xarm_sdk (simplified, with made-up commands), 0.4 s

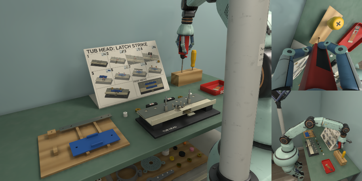R 594 -257 203, 6 5 -100, -100 0 -6, 36, tips 0 -21 143, 25 -3 142, -9 30 142. Base. Camera -234 500 422, 82 -43 -39, -48 -88 -4
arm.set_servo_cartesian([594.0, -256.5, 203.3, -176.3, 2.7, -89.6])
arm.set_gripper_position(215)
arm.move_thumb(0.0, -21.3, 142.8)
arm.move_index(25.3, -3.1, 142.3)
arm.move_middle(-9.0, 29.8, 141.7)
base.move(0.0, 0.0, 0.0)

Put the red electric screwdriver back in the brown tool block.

arm.set_servo_cartesian([593.0, -256.3, 197.9, -176.4, 2.7, -89.6])
arm.set_gripper_position(123)
arm.move_thumb(0.0, 7.2, 124.7)
arm.move_index(-17.7, -10.1, 113.3)
arm.move_middle(18.9, -8.3, 110.7)
base.move(-0.1, 0.0, 0.0)
